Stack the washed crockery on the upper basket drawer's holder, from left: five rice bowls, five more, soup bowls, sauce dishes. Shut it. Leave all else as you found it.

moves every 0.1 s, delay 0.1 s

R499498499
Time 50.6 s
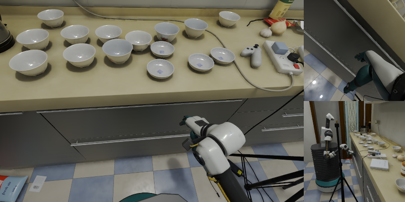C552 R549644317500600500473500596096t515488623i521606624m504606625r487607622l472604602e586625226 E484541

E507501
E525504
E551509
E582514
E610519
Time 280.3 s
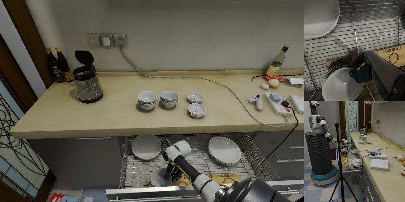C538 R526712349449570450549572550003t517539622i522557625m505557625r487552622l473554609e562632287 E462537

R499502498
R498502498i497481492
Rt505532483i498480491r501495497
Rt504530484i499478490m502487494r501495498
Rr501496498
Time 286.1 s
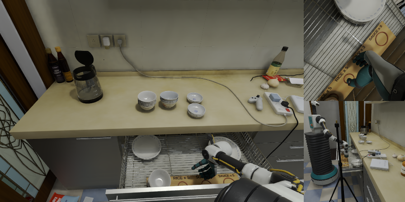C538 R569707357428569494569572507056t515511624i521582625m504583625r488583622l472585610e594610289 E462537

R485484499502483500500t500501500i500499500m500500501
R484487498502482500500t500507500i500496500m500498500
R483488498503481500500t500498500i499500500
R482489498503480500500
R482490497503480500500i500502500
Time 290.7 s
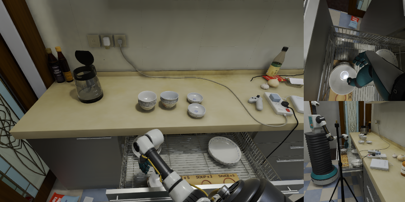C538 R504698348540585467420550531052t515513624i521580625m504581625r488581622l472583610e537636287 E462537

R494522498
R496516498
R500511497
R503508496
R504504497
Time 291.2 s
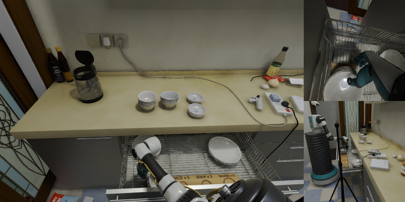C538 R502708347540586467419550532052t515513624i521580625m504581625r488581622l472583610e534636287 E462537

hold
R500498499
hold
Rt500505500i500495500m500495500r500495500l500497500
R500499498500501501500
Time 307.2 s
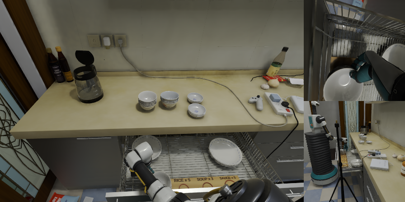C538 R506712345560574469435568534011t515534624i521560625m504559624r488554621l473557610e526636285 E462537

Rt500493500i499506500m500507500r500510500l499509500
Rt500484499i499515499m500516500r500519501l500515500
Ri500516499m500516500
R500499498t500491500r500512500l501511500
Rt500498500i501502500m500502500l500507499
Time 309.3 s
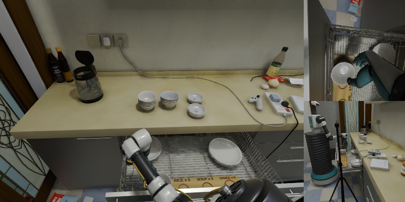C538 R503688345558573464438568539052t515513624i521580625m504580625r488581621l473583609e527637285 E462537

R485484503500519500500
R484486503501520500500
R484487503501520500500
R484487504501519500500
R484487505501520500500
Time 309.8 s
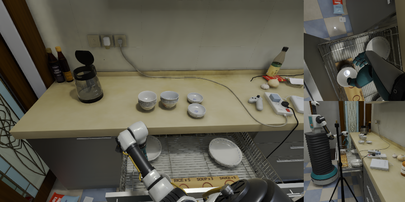C538 R495680346542574447455567559052t515513624i521580625m504580625r488581621l473583609e523635288 E462537

R484488505502520501500
R483487506502519501500
R483487507501519501500
R483487507501520501500
R484488507501520501500
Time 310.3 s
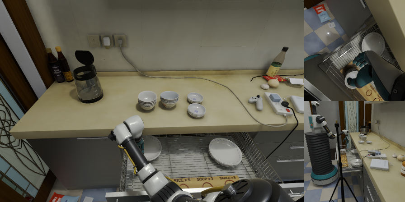C538 R485673350518576437481566573052t515513624i521580625m504580625r488581621l473583609e517632293 E462537

R484487508501520501500
R484487508501519501500
R483487508501519501500
R484487509500519501500
R484486510500520501500
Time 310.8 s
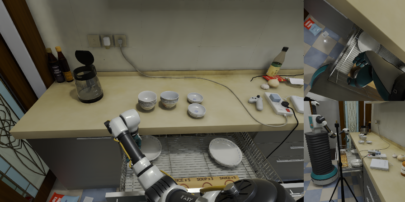C538 R476668354496576436504564576052t515513624i521580625m504580625r488581621l473583609e514629295 E462537

R485486510500520501500
R485486510501520501500
R486485511501519501500
R485485511500519502500
R485485511500519502500
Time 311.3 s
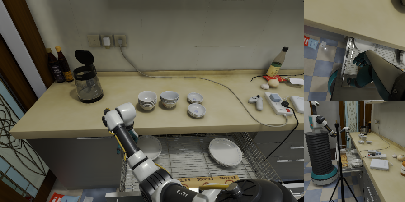C538 R467661361470576443532564570052t515513624i521580625m504580625r488581621l473583609e509625300 E462537

R486485512500520501500
R487484512500520501500
R488484512499520501500
R488484512500519502500
R488483513500519501500
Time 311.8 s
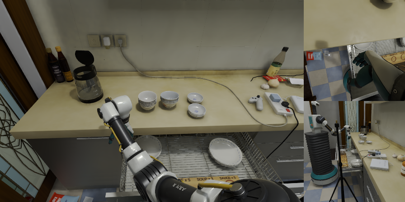C538 R460654367451575455551566555052t515513624i521580625m504580625r488581621l473583609e505621304 E462537

R489483513499520501500
R490482513499520501500
R491483513500519502500
R491481514500519502500
R492481514499519501500
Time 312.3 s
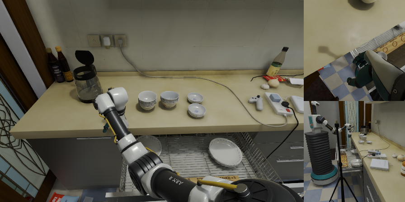C538 R453646375437573474565568534052t515513624i521580625m504580625r488581621l473583609e501615308 E462537

R492480514499520501500
R493480514499520501500
R495480514499519501500
R496479514499519502500
R496478514499520502500
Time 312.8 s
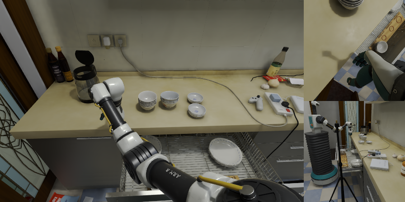C538 R450637384430571497571570508052t515513624i521580625m504580625r488581621l473583609e497608313 E462537

R497478515499520501500
R499477515499520500500
R501477514499519500500
R502475514500519501500
R503474515500519501500
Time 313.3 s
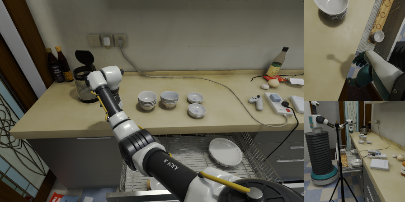C538 R449626394432570520568571481052t515513624i521580625m504580625r488581621l473583609e494599318 E462537

R506473516499519500500
R508474515499518499500
R506482508500511499500
R502492502500504500500
hold
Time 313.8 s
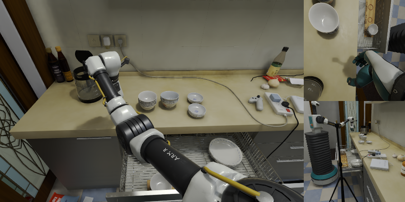C538 R452615402441571539559571461052t515513624i521580625m504580625r488581621l473583609e492589323 E462537

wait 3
R501498498
hold
hold
R500498498
hold
hold
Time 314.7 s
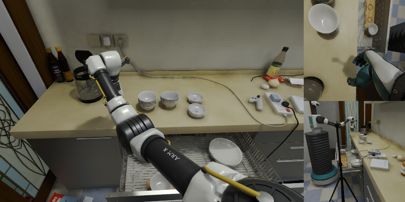C538 R452614402441571539558571460052t515513624i521580625m504580625r488581621l473583609e493589323 E462537

R500498498 B499498499
B498492498
B497483496
B495473494
B492465491
B491459490
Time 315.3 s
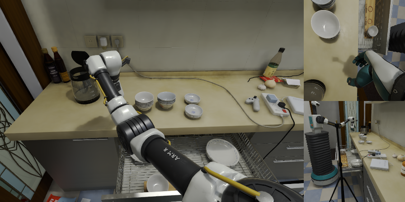C538 R453614403441571539559571460052t515513624i521580625m504580625r488581621l473583609e497589325 E462537

B490456489
B490453488
B490453488
B491456489
B491459490
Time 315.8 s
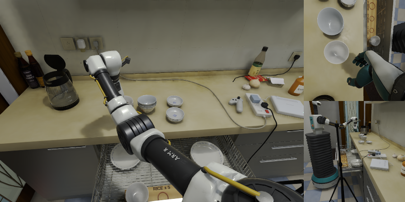C538 R452614402441571539558571460052t515513624i521580625m504580625r488581621l473583609e492589323 E462537

B492465491
B494471493
B496480495
B498490498
hold
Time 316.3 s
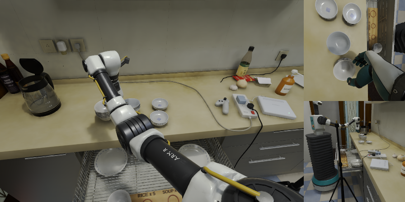C538 R451614402441571539558571460052t515513624i521580625m504580625r488581621l473583609e491589322 E462537

hold
hold
hold
hold
hold
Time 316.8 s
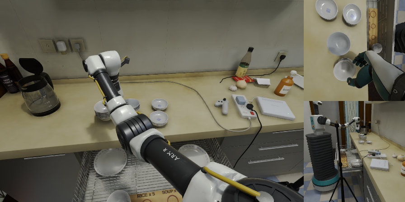C538 R452614402441571539559571460052t515513624i521580625m504580625r488581621l473583609e493589323 E462537

hold
hold
hold
hold
R500516498
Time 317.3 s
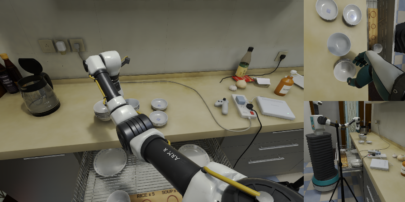C538 R452614402441571539558571460052t515513624i521580625m504580625r488581621l473583609e493589323 E462537

R499534498
R498544497
R497540497
R498538496
R499532497501501500500
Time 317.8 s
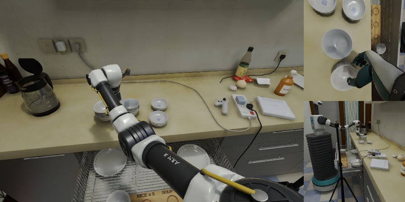C538 R451633402441571539558571460052t515513624i521580625m504580625r488581621l473583609e494596320 E462537

R499523498
R498517498
R495511501
R493508503
R494503502
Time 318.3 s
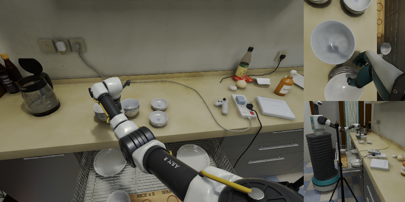C538 R450644402441571540558571460052t515513624i521580625m504580625r488581621l473583609e494598319 E462537

hold
hold
hold
Rt500505500i500495500m500495500r500495500l500494500
R501498499500500499500
Rt500505500i500495500m500495500r500495500l500494500
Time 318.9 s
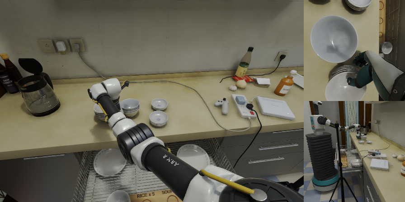C538 R449645403441570540558571460050t515514624i521579625m504579625r488580621l473581609e493595320 E462537

Rt500504500i500495500m500495500r500495500l500494500
Rt500504500i500495500m500495500r500495500l500494500
Rt500504500i500495500m500495500r500495500l500495500
Rt500504500i500495500m500495500r500496500l500495500
Rt500504500i500495500m500495500r500496500l500495500
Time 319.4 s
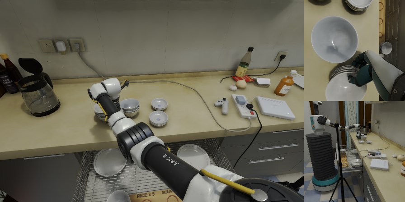C538 R449645403442571540559570460034t515521624i521571625m504570625r488572621l473571609e493595320 E462537

Rt500504500i500495500m500495500r500496500l500495500
Rt500504500i500495500m500495500r500496500l500495500
Rt500504500i500495500m500494500r500496500l500495500
Rt500504500i500494500m500500499r500496500l500496500
Rt500504500i500500499m500501499r500496500l500496500
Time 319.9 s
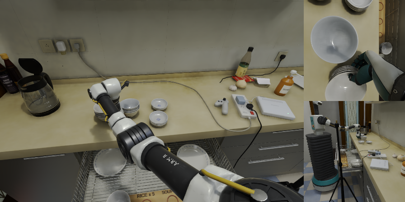C538 R449645403442571540559570460021t515527624i521563626m504564626r488565621l473563609e493595320 E462537

Rt500502499i500497499m500497499r500492500l500496500
Rt501512497i500491497m500493499
Rt502523492i499484495m501490497
Rt503531487i499481493m501489496r500498500
Rr500495498
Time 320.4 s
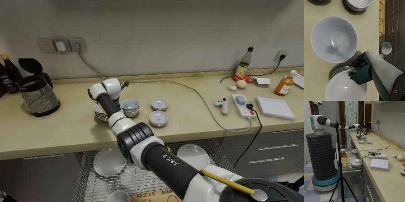C538 R449645403442571540559570460014t515532623i521561625m504562625r488557622l473558609e493595320 E462537

Ri499481493m501488495l500499500
Rt503528488r501495498
R500493498
R500487498m500488495
R500478499r500497499
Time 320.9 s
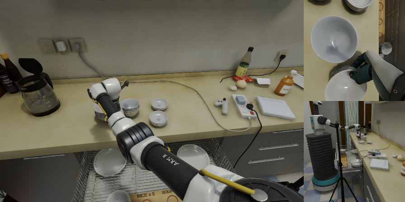C538 R449645403442571539559570460014t515532623i520561625m504562626r488556621l473558609e493595320 E462537

R500473499
R500479499i501480492m501488495
R500490498
hold
hold
